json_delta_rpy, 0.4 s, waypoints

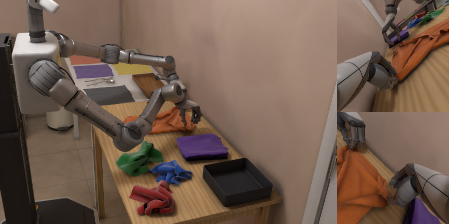R 738 -28 840, 7 3 -100, 95 31 8, 32, tips 15 27 134, 25 75 136, 6 75 135, -11 76 131. L 760 222 808, 6 -25 -97, -23 94 -26, 0, tips 18 -45 132, 24 -61 135, 6 -60 135, -11 -57 132. Base. Camera 145 -1669 1747, 25 86 -44, 96 -26 4

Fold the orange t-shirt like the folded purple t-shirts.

{"right": {"position": {"x": 1.1, "y": 3.9, "z": 0.0}, "rotation": {"roll": -0.7, "pitch": 0.7, "yaw": -6.1}, "grip": 0.30, "thumb": {"thumb_x": 0.1, "thumb_y": -0.2, "thumb_z": 0.0}, "index": {"index_x": 0.0, "index_y": 0.1, "index_z": 0.0}, "middle": {"middle_x": 0.0, "middle_y": 0.1, "middle_z": 0.0}, "ring": {"ring_x": 0.0, "ring_y": 0.1, "ring_z": 0.0}}, "left": {"position": {"x": -0.8, "y": 0.1, "z": -0.1}, "thumb": {"thumb_x": 0.0, "thumb_y": -9.4, "thumb_z": -3.6}, "index": {"index_x": -1.1, "index_y": 7.7, "index_z": -2.8}, "middle": {"middle_x": -0.3, "middle_y": 2.0, "middle_z": -1.5}, "ring": {"ring_x": 0.0, "ring_y": -0.6, "ring_z": 0.0}}, "base": {"forward": 0.2, "left": -0.1, "turn_left": 0.0}}
